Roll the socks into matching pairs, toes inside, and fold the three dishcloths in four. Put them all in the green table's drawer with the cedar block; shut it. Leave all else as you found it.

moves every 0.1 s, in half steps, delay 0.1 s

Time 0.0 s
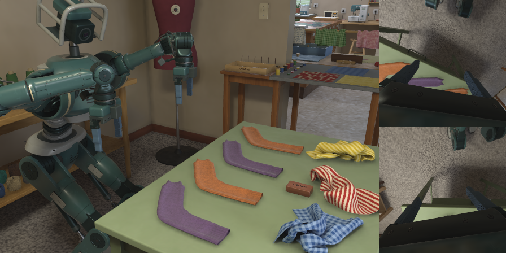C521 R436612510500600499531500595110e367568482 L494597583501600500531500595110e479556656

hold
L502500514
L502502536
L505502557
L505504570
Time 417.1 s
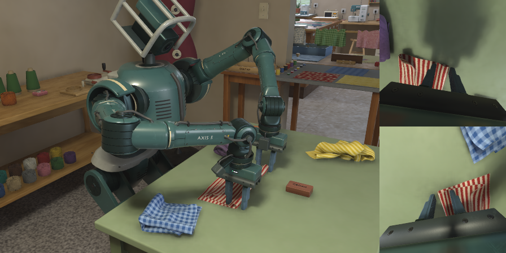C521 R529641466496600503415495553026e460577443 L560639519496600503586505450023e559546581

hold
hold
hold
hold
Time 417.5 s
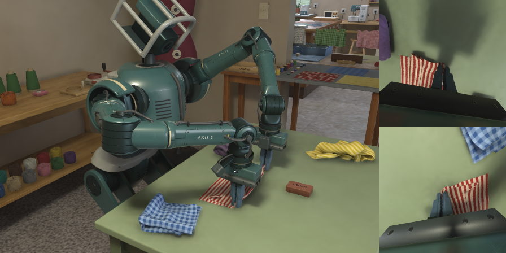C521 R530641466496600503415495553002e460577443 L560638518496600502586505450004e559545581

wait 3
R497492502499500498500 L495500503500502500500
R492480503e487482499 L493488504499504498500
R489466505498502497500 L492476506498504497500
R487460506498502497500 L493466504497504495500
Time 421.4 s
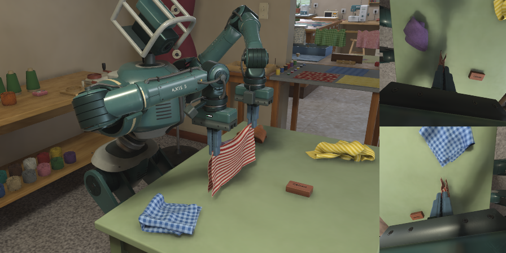C521 R515606473500600500416500555002e447562443 L549604524500600500584500445002e549527596

hold
hold
hold
hold
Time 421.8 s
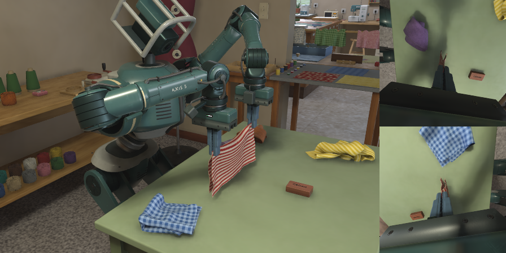C521 R515606473500600500416500555002e447562443 L549604524500600500584500445002e549527596

hold
hold
hold
hold
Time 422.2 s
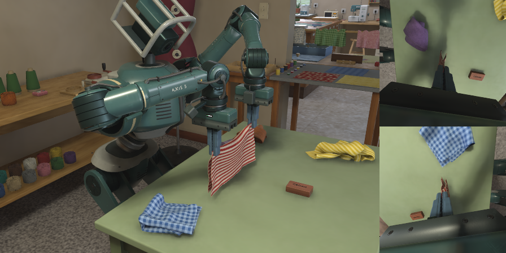C521 R515606473500600500416500555002e447562443 L549604524500600500584500445002e549527596

hold
hold
hold
R488504508 L488504508
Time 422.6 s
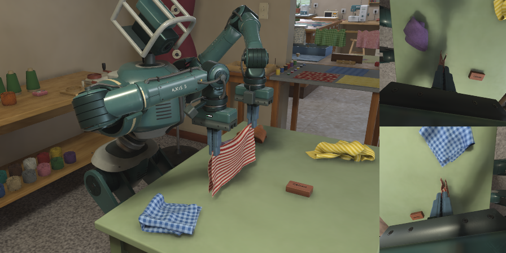C521 R515606473500600500416500555002e447562443 L549604524500600500584500445002e549527596

R476508514 L476508514
R469512518 L466510520
R467514519 L464512521
R471516517 L470514520
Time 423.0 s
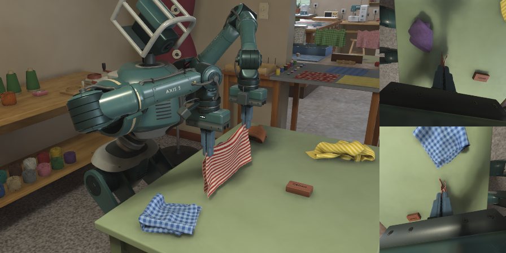C521 R509608477500600500416500554002e443564442 L543606528500600500584500445002e548526598

R479514512 L479514512
R497514502502500503500 L495516503502500503500
R512514492504500507500 L512516492504500507500
R527516482506500508500 L527516482506500508500
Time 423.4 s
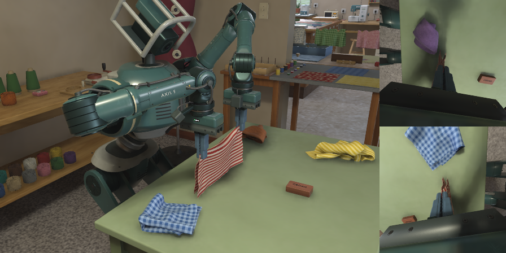C521 R508611477498600501416498555002e442565442 L541609529498600501584503445002e548527597

R537516476506500508500 L537514476506500508500
R542516472504500507500e535496506 L540516474506500508500
R542518472504500507500e538500506 L542520472506500508500
R538522475506500508500e539506505 L538526475506500508500
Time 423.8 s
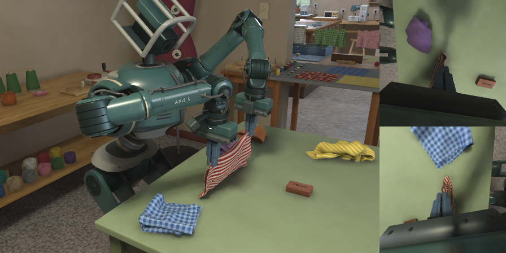C521 R516615472492600505417490554002e450565442 L549613523491599506583510446002e553533591

R537530476507500510500 L537532476507500510500
R537538476508500512500 L535538477508500512500
R537542476508500512500 L535542477508500512500
R535544477508500512500 L533544478508500512500
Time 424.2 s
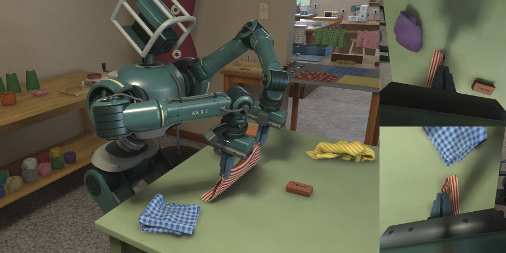C521 R523622467483598511418480553002e459569444 L557620518483598511582520446002e558543583

R533544478507500510500 L532544479508500512500e527568468
R530540480507500510500 L530542480508500512500e523570470
R529536483507500510500 L528538481508500512500
R527532482508500512500 L527530482507500510500
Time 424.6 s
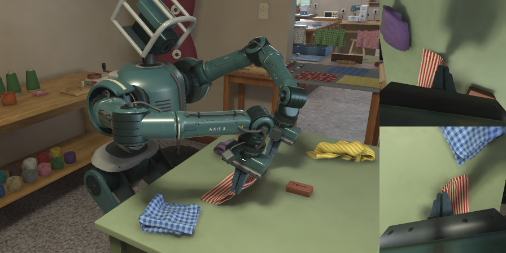C521 R530631463475596516420470552002e468574446 L563629514475595517580530448002e562556575

R527528482508500512500 L525526483507500510500
R525524483507500510500 L523524485507500510500e503560469
R522522486504500509500 L522522486507500510500
R517518489505500511500 L518518491507500510500
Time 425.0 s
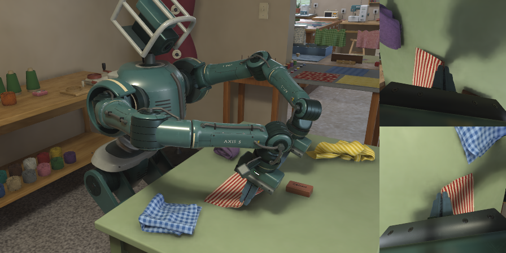C521 R535636460468592521423461550002e477578450 L568634511467592521577539450002e562568568

R510512493507500510500 L510512493507500510500
R505504497
R502500499501500502500 L502502499
hold
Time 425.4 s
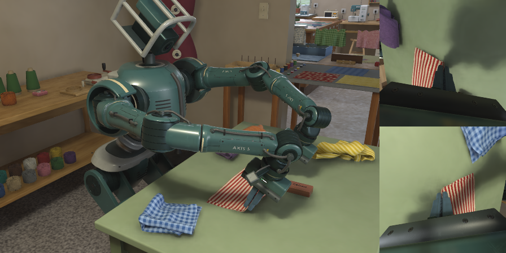C521 R536637459464590524425456549002e482580453 L570635510463590524575544451002e561573564

R500500500
hold
R500500500500500500526 L500500500500500500525
R503500498 L503498498
R505498497500500500523 L505498497500500500522
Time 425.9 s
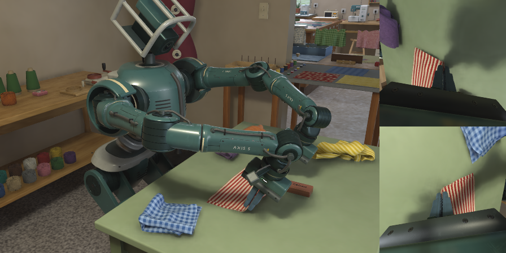C521 R536637459463590524425456549012e482580453 L570635510464590524575544451013e560573564

R505498497
L502500499
R500500500
R500498500 L500498500
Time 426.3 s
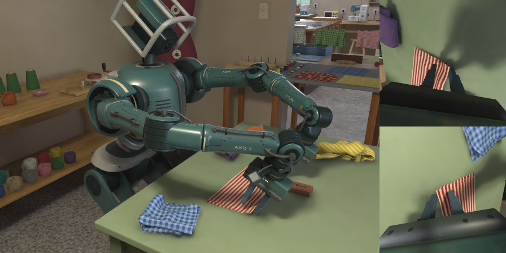C521 R537637458463590524425456549030e483580454 L571635509464590524575544451030e560574563

R503486498498500497500 L503486498498500497500
R508472494496500493500 L508472494496500493500
R510464493494500492503e493470500 L510464493494500492500
R508464494494502492500e492472498 L510464493494502494503
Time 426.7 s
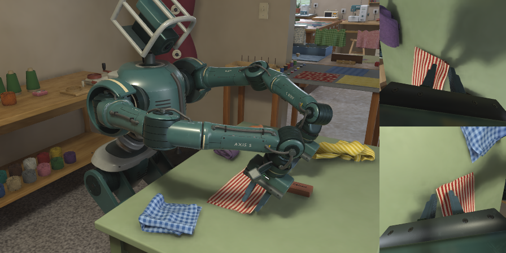C521 R538633457466591522423460550030e482577453 L572631509466592522577540450030e560570564

R506472501494514492500 L506472494493514497500
R503482505494528492500 L501480494492526498500
R501490512494532492500 L494486494491530501500
R498490518494534492503 L493488493491532501503
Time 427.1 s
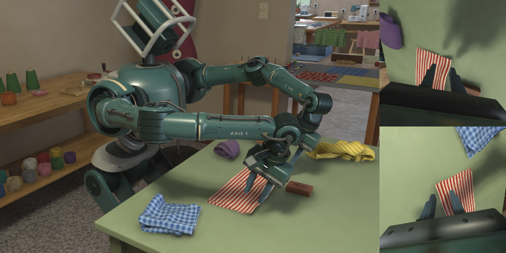C521 R539628458475594522428467561033e477574451 L572626507471593521571536439033e559567565

R494490523493534490500 L492490491491532501500
R493490526493534490500 L488490486490532499500
R492492532494534492500 L487490484490532499500
R492492534494534492503e465484487 L485490484491532501503
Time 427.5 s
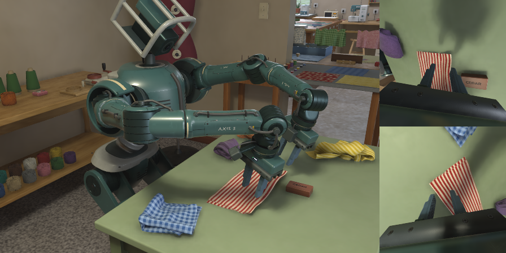C521 R538626463487597521443476579036e469572447 L570624505476595521554531422036e558565564

R489492538494534492500e463484488 L482492481491532501500
R488492539494532492500e467484490 L481492479491532501500
R487494542494532492500 L481492479491532501500
R487494542494534492500 L481492479490530499500
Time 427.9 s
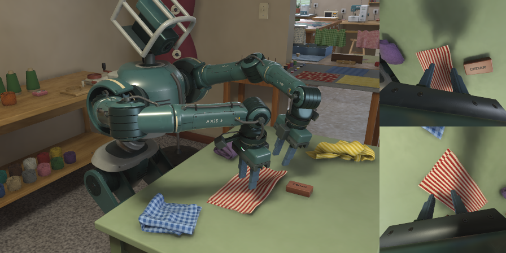C521 R536625471499598518463483591039e462568445 L567622501480596520534526410039e555564561

R487494545494534492500 L480492477488530501500
R485494543496534491504 L479494476489532502504
R487496542494534492500 L480494477491532501500
R487496542493534490505 L480496477491532501505
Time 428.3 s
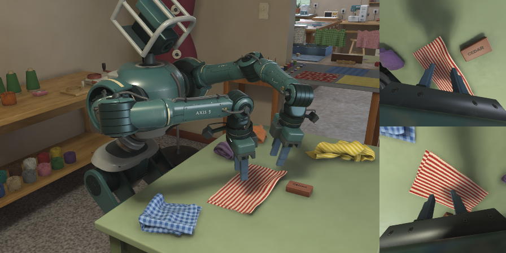C521 R533624480510599512485489598043e458566444 L563620496484597517512519403043e553564559

R485496543493534490500 L481494479490532499500
R486496540494534492500e497476507 L481496479491532501500
R488498537494534492500e504474509 L481496479491532501500
R489498534494534492500e504474509 L482498481491532501500
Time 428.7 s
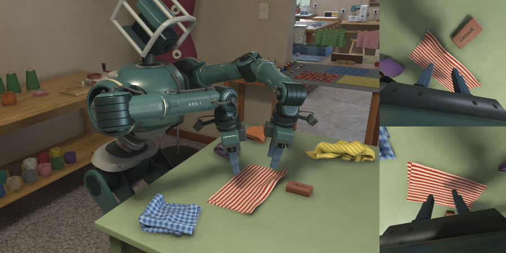C521 R531623488519598503509495599045e458561445 L558619492487598515488513402045e551563557

R488498529494534492500 L486498483490530499500
R490498525494534492504 L487498484488530501504
R493498522494534492500 L490498488489532502500
R494498516493534493500 L491498489491532501505
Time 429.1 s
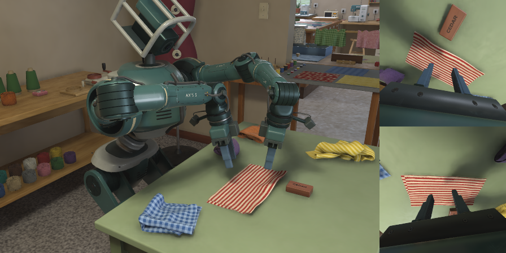C521 R528622494525596493533498594049e460557448 L555619488490599510466506406049e550563557

R497498509493534493500 L494498492491532501500
R496500505494532492500 L497498495491530501500
R498500501496520493500 L501500497494518499500
L499500498497506499500
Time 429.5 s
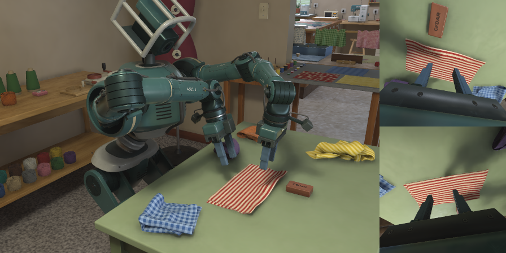C521 R528622496529594482554500584049e464554451 L554619487491599506446500416050e551563558

hold
L500500500
R501502502501500502500 L500504500
R508514502503500505500 L499518498
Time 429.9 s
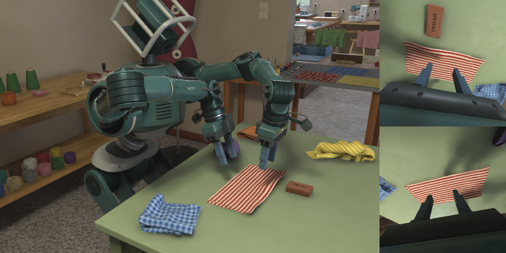C521 R528622496529594481555500584049e464554451 L554619487491599505445500416050e552563558

R516530502504500507500 L497534495
R520542501506500508500 L497546492
R520546501504500507500 L497552492
R519548500504500507500e527520504 L496552493
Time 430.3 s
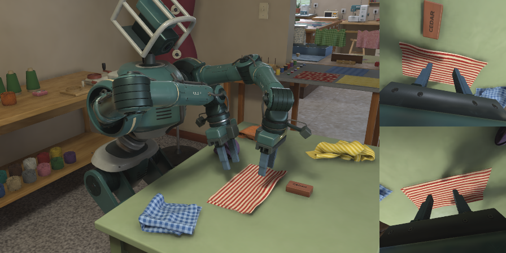C521 R531629496524596484555500584049e469558451 L554626485491599506445500416050e552567557

R514544500504500507500 L497548495
R510538501505500504500 L499542498
R504534499 L500536500
R502526499 L500526500
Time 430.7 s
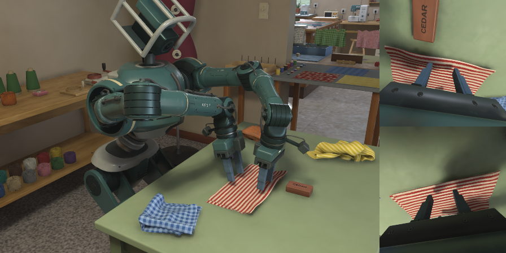C521 R534638497520597487555500584049e473562451 L553636485491599506445500416050e552572555

R502522499 L500520500
L500510500
hold
hold
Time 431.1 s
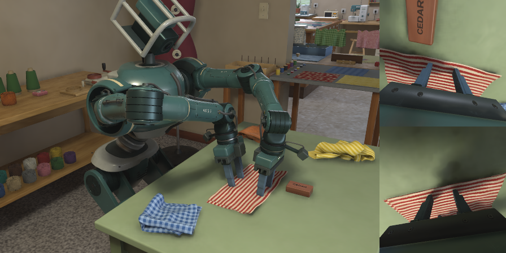C521 R534640496520597487555500584049e473563451 L553639485492599505445500416050e552573555

hold
R499508498500500500490 L500502500501500502490
R499508498500500500490 L500502500501500502490
R500508500500500500490 L500504500500500500490
R501506502503500501490 L500504500500500500490
R501506502503500501490 L500502500500500500490
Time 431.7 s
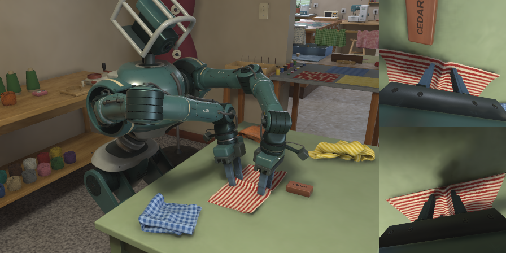C521 R534640496520597486555501584034e474563452 L553639485491599505445500416035e552573555

R500506500502500499490 L500502500500500500490
R500506500502500499490 L500504500500500500490
R500506500500500500490 L500502500500500500490
R500506500501500502491 L500502500501500502490
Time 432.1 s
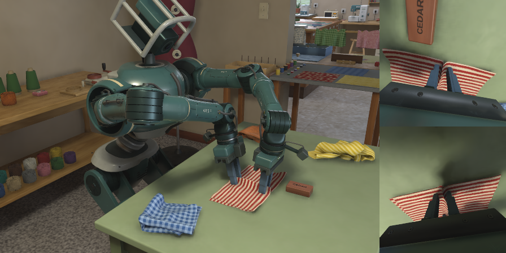C521 R534640496520597486555500584014e473563451 L553639485492599505445500416015e552573555

R500506500501500502495 L502502499501500502494
R500506500502500499495
hold
L500504500
